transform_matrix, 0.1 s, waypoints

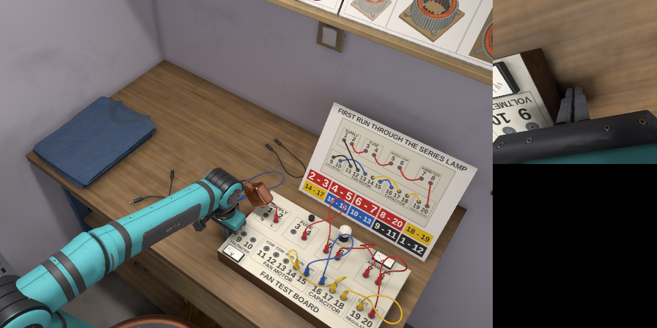R 375 -234 14, 4 -3 -100, 53 85 0, 2. Camera -350 -359 1153, 66 6 -75, 9 -100 -1
matrix: -0.845 0.533 0.045 0.375 0.533 0.846 -0.029 -0.234 -0.053 -0.001 -0.999 0.014; gripper: 0.002

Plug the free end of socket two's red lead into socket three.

matrix: -0.845 0.534 0.043 0.378 0.533 0.846 -0.029 -0.229 -0.051 -0.001 -0.999 0.017; gripper: 0.000
